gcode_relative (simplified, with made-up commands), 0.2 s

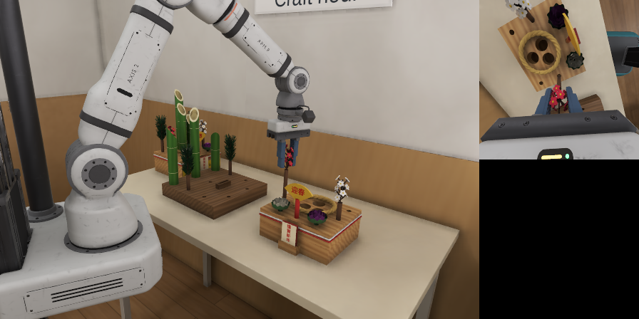R 546 37 201, -1 0 -100, -100 -10 1, 27. Base. Camera 69 -748 507, 37 87 -31, 92 -39 1

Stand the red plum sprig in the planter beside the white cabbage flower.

G91 G1 X0.6 Y-0.6 Z-9.6 A0.0 B0.0 C0.0 S25.7
